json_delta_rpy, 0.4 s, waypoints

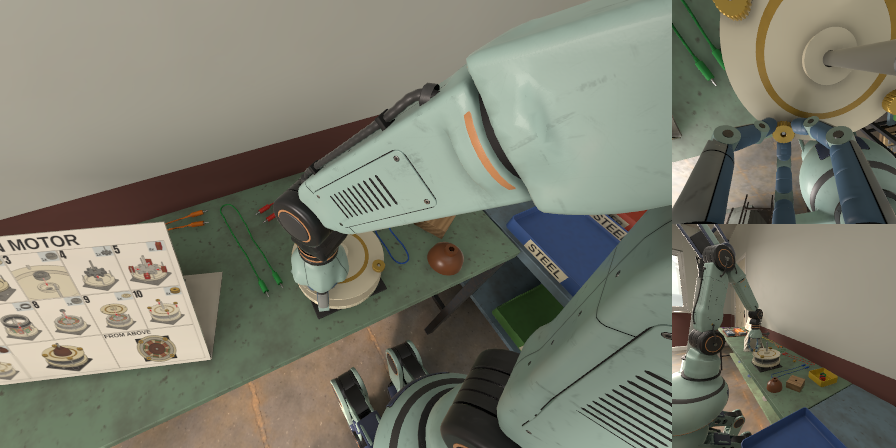R 251 113 104, 0 0 -100, -75 -66 0, 19, tips 0 -18 147, 15 9 147, -15 9 146. Base. Head -25 55. Camera 46 179 623, 52 -24 -82, -42 -91 0

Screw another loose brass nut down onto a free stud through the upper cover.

{"arm": {"position": {"x": 0.4, "y": 0.9, "z": 0.0}, "rotation": {"roll": 0.0, "pitch": 0.0, "yaw": 13.1}, "grip": 0.15, "thumb": {"thumb_x": 0.0, "thumb_y": -2.2, "thumb_z": 0.1}, "index": {"index_x": 2.2, "index_y": 1.1, "index_z": 0.2}, "middle": {"middle_x": -2.1, "middle_y": 1.1, "middle_z": 0.1}}, "base": {"forward": 0.0, "left": 0.1, "turn_left": 0.0}, "head": {"pan": -0.2, "tilt": -0.1}}
